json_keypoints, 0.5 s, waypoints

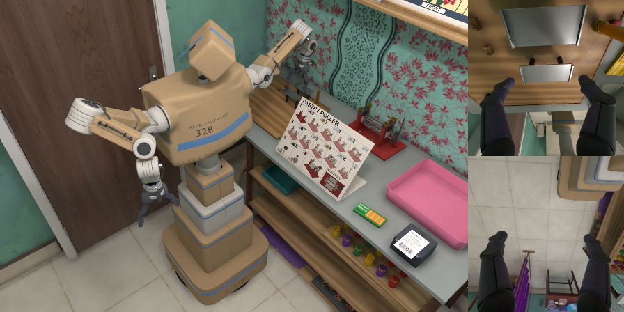R 274 -383 229, 0 0 -100, 0 100 0, 126, tips 0 -74 146, 0 74 147. L -117 674 129, 0 -26 -97, 100 -1 0, 109, tips 0 64 147, 0 -62 148. Base. Camera 1138 -679 1345, -58 43 -69, 60 80 -2
{"right": {"points": [273.9, -382.8, 348.8, 273.7, -455.8, 228.8, 273.6, -309.7, 228.8], "thumb": [0.0, -74.4, 146.1], "index": [0.0, 73.6, 146.7]}, "left": {"points": [-117.4, 705.0, 244.6, -52.6, 674.0, 128.7, -182.1, 674.7, 128.5], "thumb": [0.0, 63.9, 146.9], "index": [0.0, -62.2, 147.7]}, "base": [0.0, 0.0, 0.000]}

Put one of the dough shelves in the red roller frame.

{"right": {"points": [274.5, -383.2, 349.7, 274.2, -456.1, 229.6, 274.2, -310.0, 229.8]}, "left": {"points": [-117.2, 705.1, 238.6, -44.3, 673.1, 122.9, -190.4, 675.7, 122.3], "thumb": [0.0, 74.6, 146.6], "index": [0.0, -74.3, 146.8]}, "base": [-0.7, 0.0, 0.000]}
